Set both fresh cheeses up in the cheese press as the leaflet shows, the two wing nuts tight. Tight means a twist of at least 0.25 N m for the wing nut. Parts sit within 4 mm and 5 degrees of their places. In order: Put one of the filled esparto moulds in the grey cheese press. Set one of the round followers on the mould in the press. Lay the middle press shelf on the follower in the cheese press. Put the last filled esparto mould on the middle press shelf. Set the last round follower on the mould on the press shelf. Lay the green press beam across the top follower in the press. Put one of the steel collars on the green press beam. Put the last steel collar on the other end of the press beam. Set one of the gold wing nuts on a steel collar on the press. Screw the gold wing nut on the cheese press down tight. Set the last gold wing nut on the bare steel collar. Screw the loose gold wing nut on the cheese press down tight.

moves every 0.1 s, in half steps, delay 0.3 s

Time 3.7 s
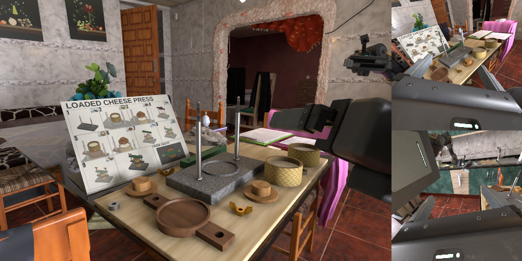C513 R637493435457510410410490542110e725514495 L534521319488517598592540504110e571450247

hold
B504500494
B513500480
B526499462
R496504511 L494502511 B536498447
R497504512 B542498438
L498500510 B543498437
B538498444
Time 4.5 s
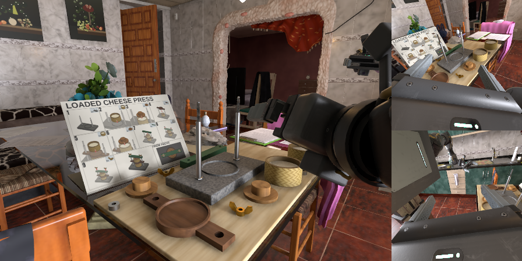C513 R639493445449511415414490550110e732514498 L525521339498516599592540496110e555450265

B530499455
L504498494 B516499476
hold
R500496489 L503498488
hold
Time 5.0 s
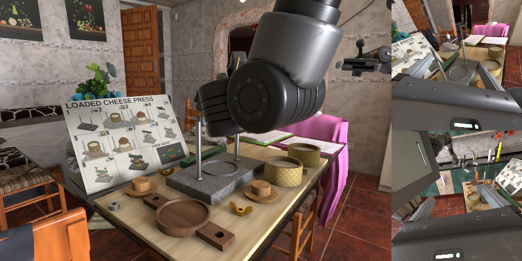C513 R644494467435510425424490565110e746514500 L514521383515517597589540479110e530450302

L499500498
hold
hold
hold
hold
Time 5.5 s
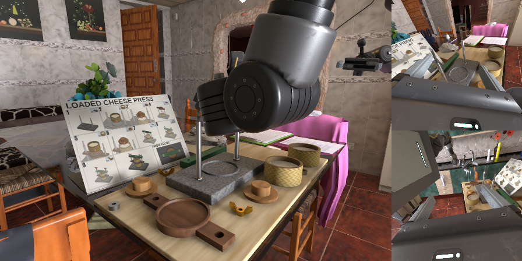C513 R644493466435510425424490565110e745514500 L514521381515517597589540479110e530450302

hold
L501500502
hold
L509504507500500500460
L526510519497502499460
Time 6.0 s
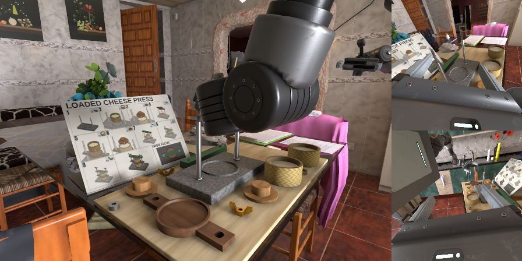C513 R644493466435510425424490565110e745514500 L514521381515517597589540479110e530450302

L545518537493502499460
L562526554488504497460
L576532565483506496471
L585536570482508495500
L587536569481506495500
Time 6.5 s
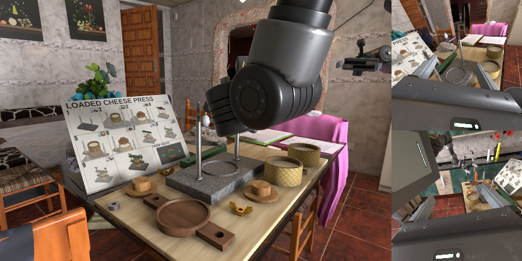C513 R644493466435510425424490565110e745514500 L521524388516520597590538477076e529450304

L588536568481506495500
L589536570481508495500
L587538571481508495500
L587538571481508495500
L587536571481506495500
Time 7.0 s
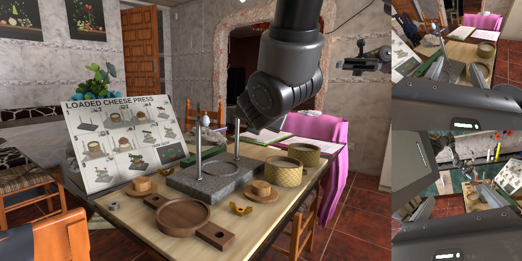C513 R644493466435510425424490565110e745514500 L542533406523534591590529467061e524455310

L587534569480506494500
L587536569481506495500
L587536569481508495500
L587536569481508495500e480590596
L588534573481508495500
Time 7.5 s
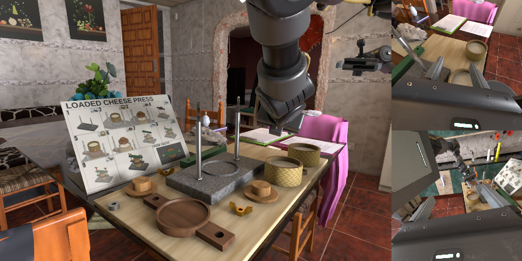C513 R644493466435510425424490565110e745514500 L564543424530547583589519457061e516474322

L587534571481506495500
L584534568481506495500
L580532564482506495500
L572530556485506496500
L558524544488504497500
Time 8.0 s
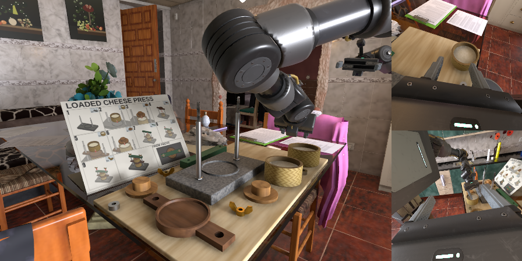C513 R644493466435510425424490565110e745514500 L585551442537558573586507450061e513496349

L539514529491502500500
L517506514496502500500
hold
hold
hold
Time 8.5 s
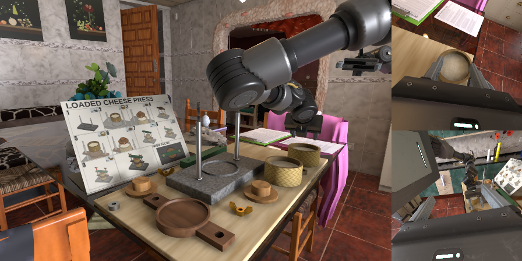C513 R644493466435510425424490565110e745514500 L597557453541563566585500447061e516504370

L503516503
L507532506
L508544508e514524507
L508542509
L509536511
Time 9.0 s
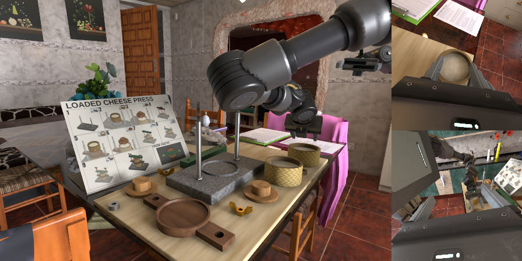C513 R644493466435510425424490565110e745514500 L598560453542563566585500447061e517506370

L510530513
L507522512
L506516508
L502508504
L501504502500498500521
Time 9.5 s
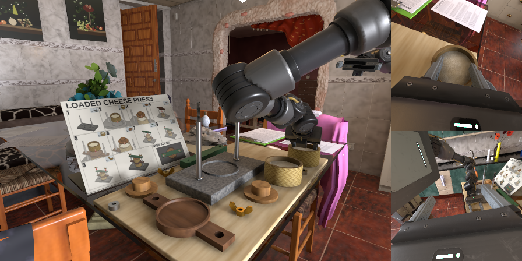C513 R644493466435510425424490565110e745514500 L600568456542563566584500447061e520511373

hold
L501500502
hold
hold
hold
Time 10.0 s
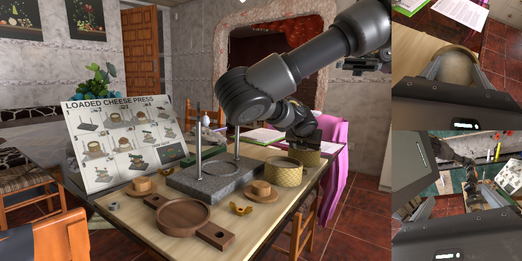C513 R644493466435510425424490565110e745514500 L600569457541563566585500447072e521512373

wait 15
L501492502
L501482502
L497466499
L493456494500498500500
L479450487500492500500
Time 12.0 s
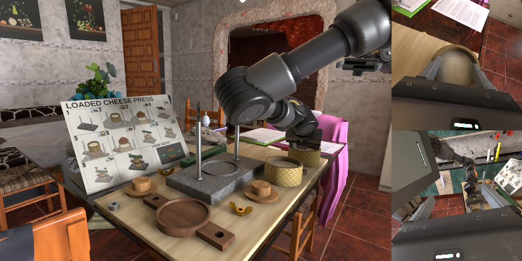C513 R644493466435510425424490565110e745514500 L600568457541563566585500447073e520512373

L465448480500486500500
L447448473502480499500
L436448467502476499500
L423452457500472500500
L414454452500472500500
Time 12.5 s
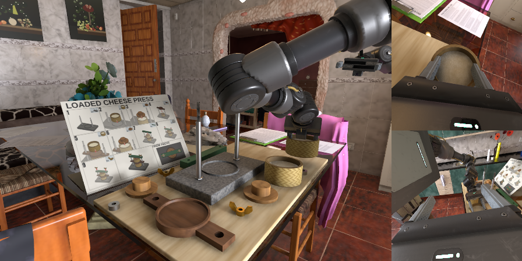C513 R644493466435510425424490565110e745514500 L594557453535563569589500455072e516504368

L406456449502470499500
L403460448502470499500
L423472457500476500500e494438422
L446484471500484500500e495444459
L459492481500488500500e493446479
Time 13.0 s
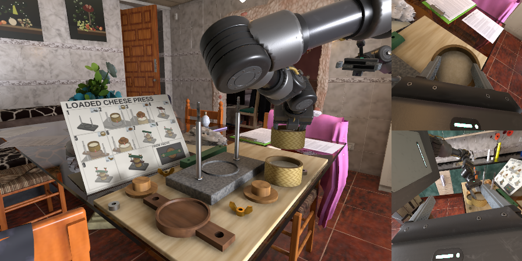C513 R644493466435510425424490565110e745514500 L572546441517563576598500478072e512490345

L460492483500488500500e497454477
L458492479500488500500
L449490468502484499500
L425490452500476500500
L405494441501470502500
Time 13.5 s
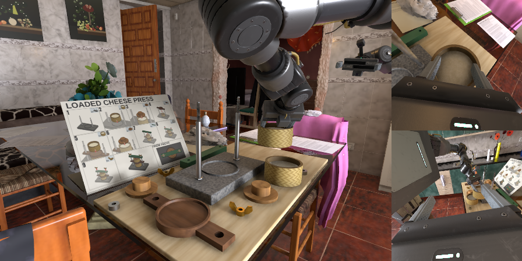C513 R644493466435510425424490565110e745514500 L560543435508563577599500490072e512478337

L394502437501466502500
L398516440500468500500
L404530445500468500500
L425542458500474500500
L450550469500478500500
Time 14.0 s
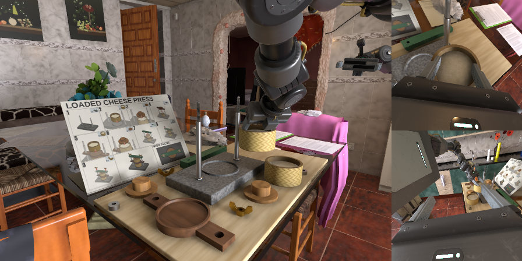C513 R644493466435510425424490565110e745514500 L538544421489563577599500514072e518469318

L477540486500484500500
L493522494
hold
L502498499
hold
